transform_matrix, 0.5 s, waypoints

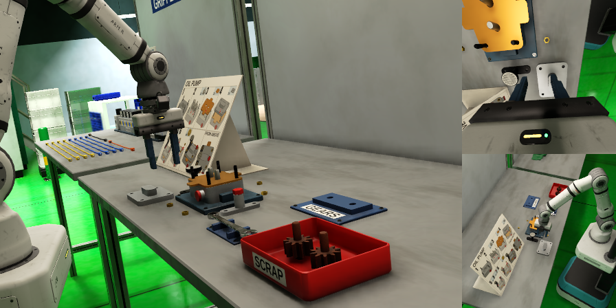R 403 291 91, 1 0 -100, -97 -25 -1, 48. Camera 355 -971 301, 16 97 -17, 97 -18 -13
matrix: 0.247 -0.969 0.006 0.403 -0.969 -0.247 0.000 0.291 0.001 -0.006 -1.000 0.091; gripper: 0.048

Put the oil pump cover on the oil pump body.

matrix: 0.256 -0.967 0.000 0.356 -0.967 -0.256 0.003 0.328 -0.003 0.000 -1.000 0.055; gripper: 0.040
